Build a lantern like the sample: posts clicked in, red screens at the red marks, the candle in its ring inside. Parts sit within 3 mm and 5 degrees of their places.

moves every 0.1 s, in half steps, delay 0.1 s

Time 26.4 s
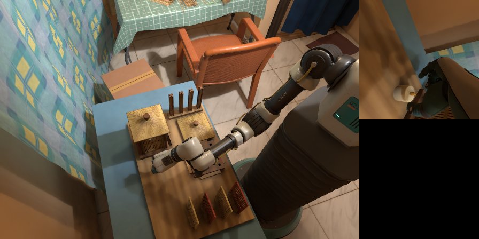C558 R480757347476591535417500444036t515512624i515583626m506544574r490540566l478539559e581715381

R494536513t500503500i500495500
R499516504t500503500i500495500
Rt500504500i500495500
Rt500504500i500495500
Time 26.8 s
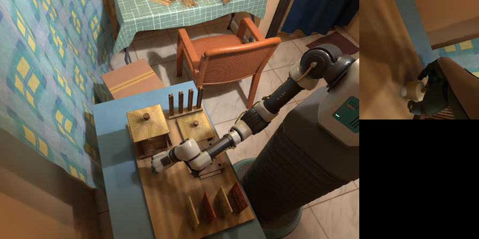C558 R479764349476591535417500444030t515515624i515577626m506544574r490540566l478539559e581715381

Rt501504500i500495500
Rt501504500i500494500
Rt500504500i500494500
Rt500504500i500494500
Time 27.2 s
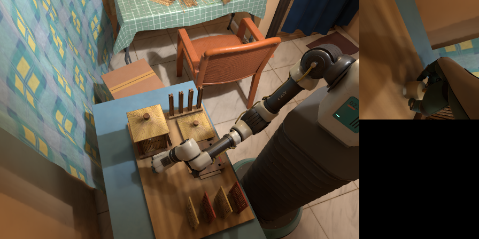C558 R479764349476591535417500444022t515520624i515571626m506544574r490540566l478539559e581715381

Ri500496499r500500499
Rt501508499i501492498m500500497r500500497l501500498
Rt501512498i502489497
Ri501489497m500500497r500500497l501500497
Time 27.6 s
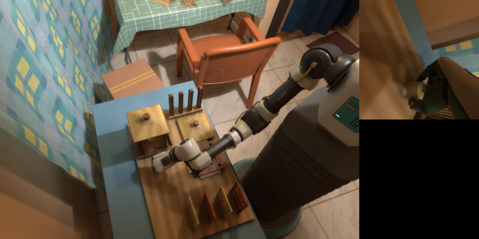C558 R479764349476591535417500444021t515521625i516569625m506544572r490540564l479539558e581715381

Rt501514497i501487497m500500497r500500497
Rm500500497l500500498
Rm500500497r500500497l500500498
Ri502486497m500500497l500500498
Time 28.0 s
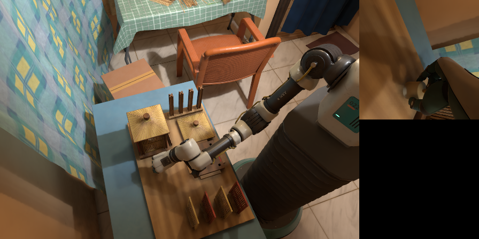C558 R479764349476591535417500444020t515521624i515569625m506544568r491540561l479539555e581715381

R500494500m500500497r500500497l500501498
R502482501m500500497l500501498
R503462499500498500500m500500497r499501498l500501498
R507432493500492500500
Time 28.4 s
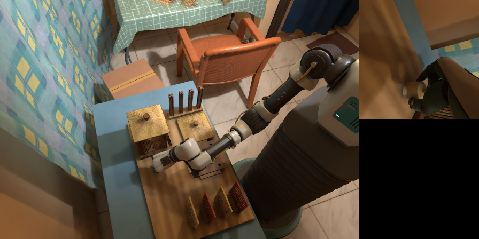C558 R479763349476591535417500444020t515521624i515569626m506544565r491540558l479540553e581715382

R510408488500484500500
R515400481500474500500m500501499r500501499l500501499
R517410478501468498500
R515434481500472500500
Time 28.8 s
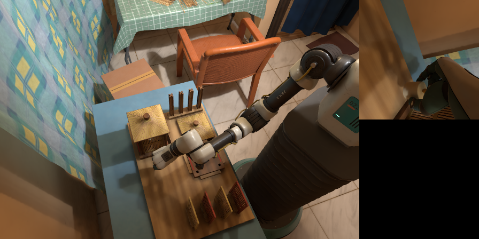C558 R481746346472591531425500434020t515521624i515569626m506544563r490541557l478541552e581715384

R512458486500482500500r500501499
R507482493500492500500
hold
hold
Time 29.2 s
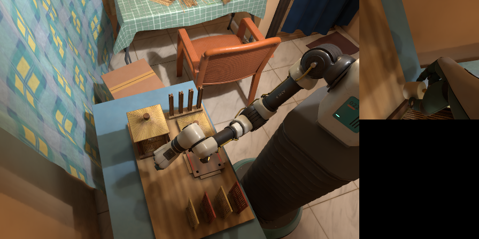C558 R482739344468591528433500426021t515521624i515569626m506545563r490542556l478542551e580715385

hold
Rr500501499l501499502
hold
hold
Rl501499501
Rl501499501
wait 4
B499502498
B495509494
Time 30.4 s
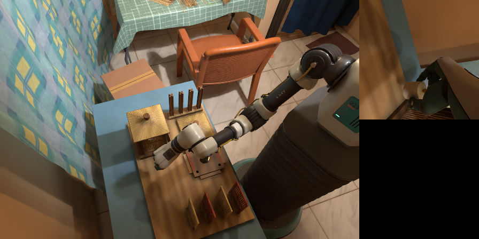C558 R482739344468591528433500426021t515521624i515569626m506545563r490543556l479540553e579714385

B489518487
B484527480
B480535474
B476541470
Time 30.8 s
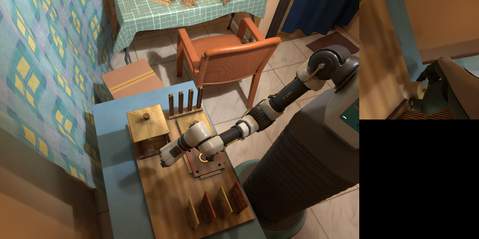C558 R493739349470591530429500430021t515521624i515569626m506545563r490543556l479540553e593715384

B474545467
B474546466
B474546466
B475543467
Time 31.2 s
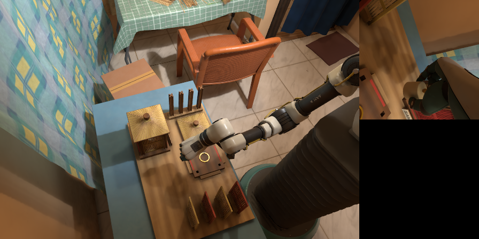C558 R513739355473591532423499437020t515521624i515569626m506545563r490543556l479540553e616715380

R499498502 B477539470
B481533476
B485526481
B491516488
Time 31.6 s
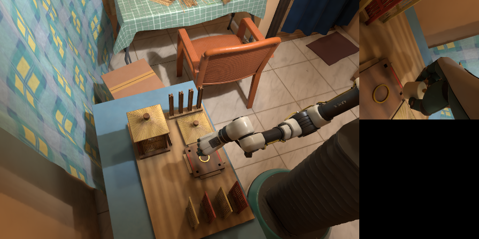C558 R529738359475591534418499443021t515521624i515569626m506545563r490543556l479540553e633714377

B496507495
hold
hold
hold
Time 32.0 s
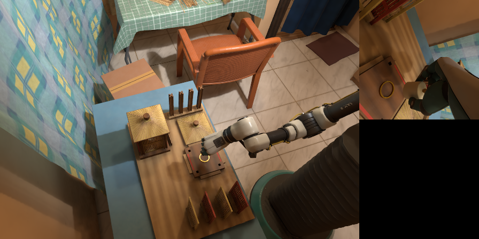C558 R530739360476591535417500444020t515521624i515569626m506545563r490543556l479540553e635714376

hold
hold
hold
hold
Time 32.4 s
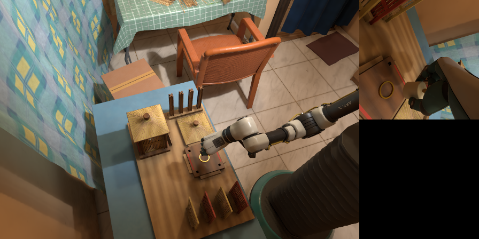C558 R531739359476591535417500444020t515521624i515569626m506545563r490543556l479540553e635714376

hold
hold
hold
R504510498
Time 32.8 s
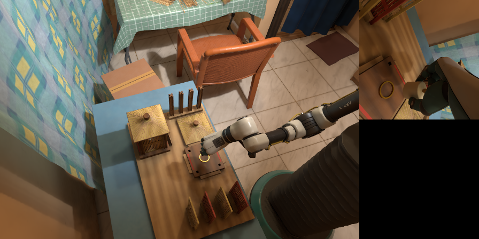C558 R530739359476591535417500444020t515521624i515569626m506545563r490543556l479540553e635714376

R507528497500502500500
R507556497
R504570498
R503564499
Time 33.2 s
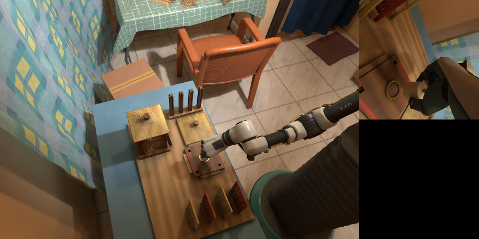C558 R531749359477591535417500444020t515521624i515569626m506545563r490543556l479540553e637716375

R503544499
R501520498
hold
hold
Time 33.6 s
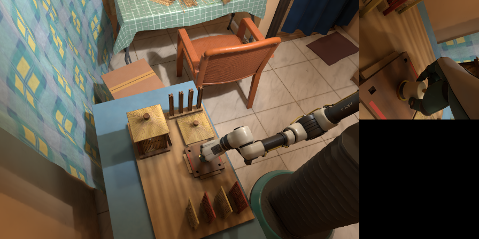C558 R531755359476591535417500444020t515521624i515569626m506545563r490543556l479540553e638716375

R503496499
R503496499
hold
hold
R502494501
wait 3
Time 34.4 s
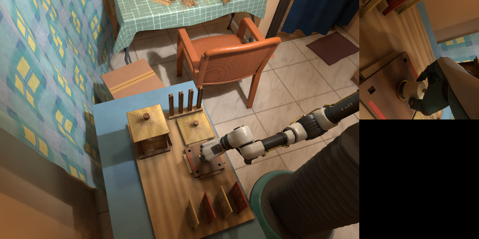C558 R531755359476591535417500444020t515521624i515569626m506545563r490543556l479540553e638716375

R504504498
R504510498
R504514498
R501512498
R503512499
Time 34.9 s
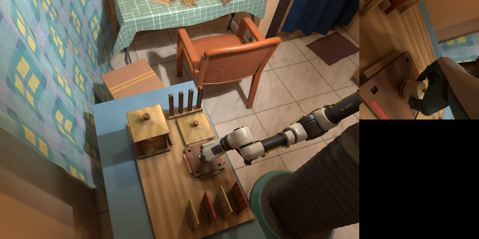C558 R531758359476591535417500444020t515521624i515569626m506545563r490543556l479540553e639716375

R503508499
hold
R503500499
hold
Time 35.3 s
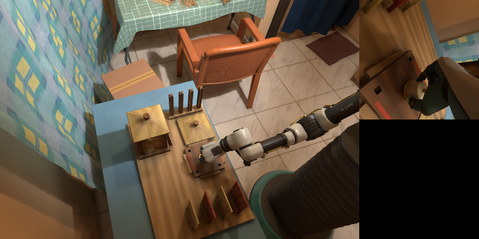C558 R531759359476591535417499444021t515521624i515569626m506545563r490543556l479539554e639716375

hold
Rt501510498i501490498l500499501
Rt500503499i500496499
Rt500499500i500501500l500501500
Rt500497500i500503500l500501499
Rt500495500i500505500
Rt500491500i500511500m500499505r500498504l500500502
Rt500496500i500508500m500499506r500499503
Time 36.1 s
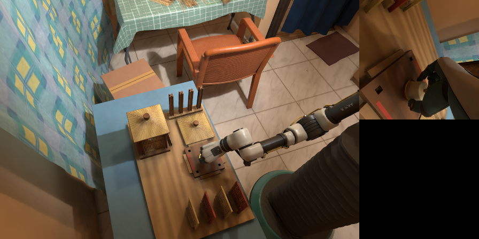C558 R531760359476591535417500444029t515515624i515575626m506544564r490543556l478540554e639716375

Ri500504500m500500506r500498507l501498503
R501492498m500500506r500499504l501499503
R501482498m500500505
R501468498r500500502
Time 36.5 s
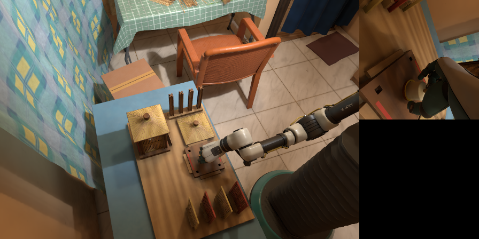C558 R531759359476591535417500444033t515514624i515580626m506544572r490541562l479539557e639716375

R501446498m500500502l500500502
R502430501500502500500r500500502
R501420517493512503500r500500502
R501424534487524506500
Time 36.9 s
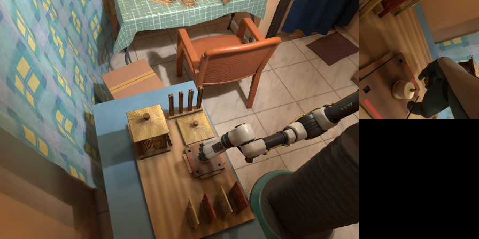C558 R531747360477591534415498447033t515514624i515580626m506544574r490541564l478538559e637716377

R500438548481532507500r500500502
R500452550478534507500
R500462555478536507500
R501468553480534508500
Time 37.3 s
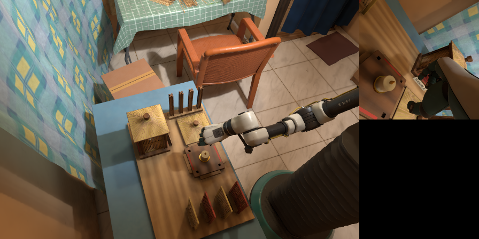C558 R531738369479594527407489465033t515514624i515580626m506544574r490541566l479539559e637715384

R499470552480536508500
R499472552480536508500
R500474555480536508500
R500474555480534508500
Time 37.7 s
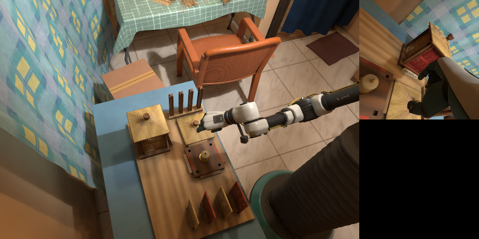C558 R530733380480596519402481491033t515514624i515580626m506544574r490541566l479539559e637713394

R500474555478536507500
R499474552477536509500
R501476553477536509500
R501476553480534508500
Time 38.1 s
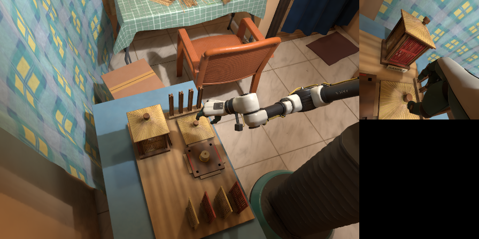C558 R529728390477597509405476519033t515514624i515580626m506544574r490541566l479539559e637709405

R500474555480536508500
R499474552480536508500
R499474552478536507500
R501476553478536507500
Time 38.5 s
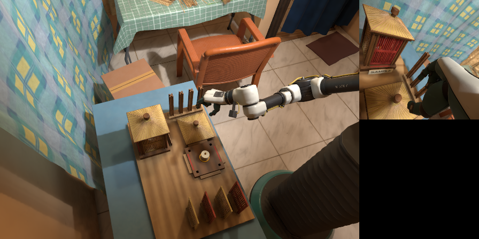C558 R529724401473596501414476545033t515514624i515580626m506544574r490541566l479539559e637704415

R501476553480536508500
R502476552480536508500
R502474552478536507500
R500474550478536507500
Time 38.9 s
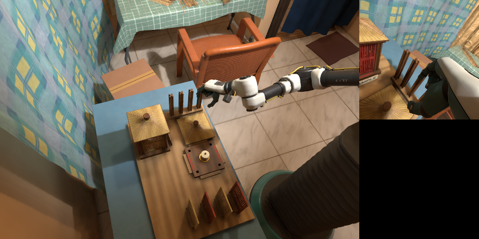C558 R528720412468594494429480568033t515514624i515580626m506544574r490541566l479539559e637697424

R499478552480534508500
R501480553480536508500
R501482553480536508500
R502488552478536507500
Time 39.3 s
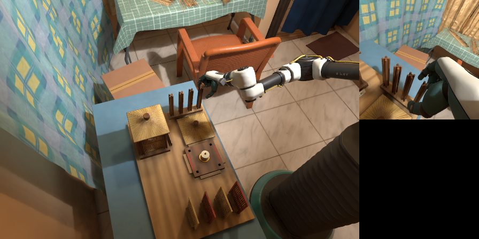C558 R528716423460591489449488585033t515514624i515580626m506544574r490541566l479539559e636689432

R502498549480534508500
R500508543483530508500
R500518529488520504500
R500522514493512503500
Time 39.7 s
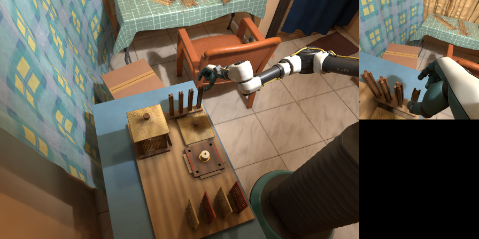C558 R527717433453587486471499596033t515514624i515580626m506544574r490541566l479539559e636682436

R501516503
hold
hold
hold
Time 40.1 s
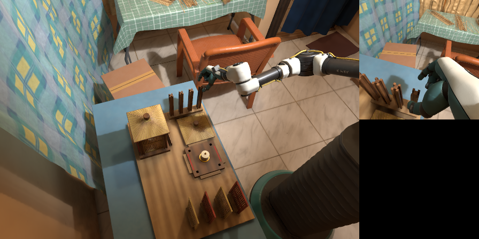C558 R527719434452587487473500596033t515514624i515580626m506544574r490541566l479539559e636685435

hold
hold
R502498497
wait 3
R501514498t500505500i500495499
R498530499
R498540499t500505500i500495500
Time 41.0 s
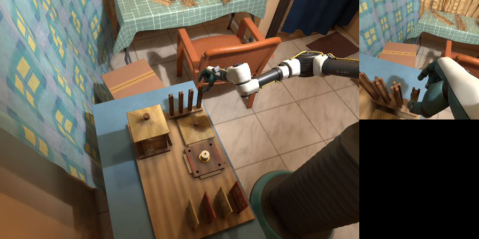C558 R527722433452587487473500596029t515516624i515577625m506544574r490541566l479539559e636685434

R499536497t500504500i500496500
R501522498t500504500i500496500
R503506499500500500500i500495500
Rt500504500
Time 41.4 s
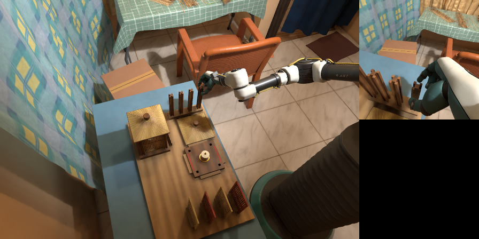C558 R527728433452587487473500596022t515521624i515572625m506544574r490541566l479539559e637691430

Rt500504500i500496500
Rt500504500i500495500
Rt500504500
Rt500504500i500495500
